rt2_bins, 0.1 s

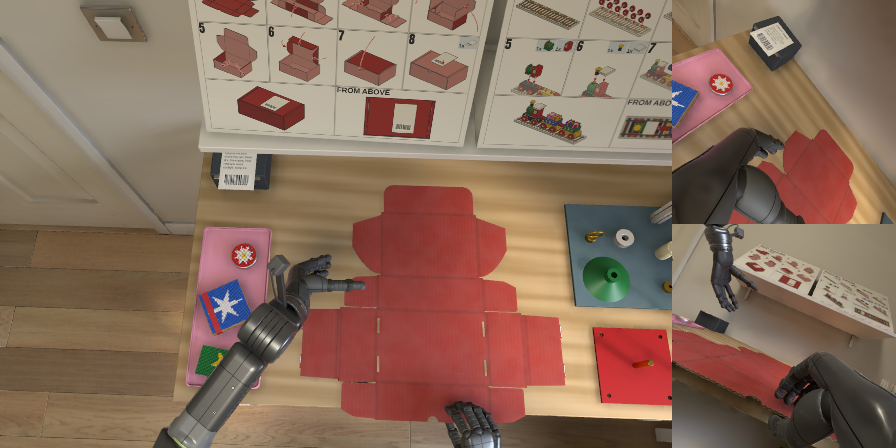R 418 63 9, 59 44 -68, 69 15 70, 20, tips 15 25 124, 21 59 126, 4 60 125, -12 60 122, -28 63 110. L 604 334 175, 51 -75 -43, -42 -65 64, 96, tips 15 12 123, 21 -104 125, 4 -106 125, -13 -107 122, -28 -104 102. Base. Camera 358 275 1163, 32 9 -94, 25 -97 -1

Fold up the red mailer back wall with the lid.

0 129 128 130 128 128 128 213 128 128 128 128 126 128 128 127 128 128 127 128 128 126 128 128 128 128 128 128 128 0 128 128 128 128 128 128 128 128 128 128 128 128 128 128 128 128 128 128
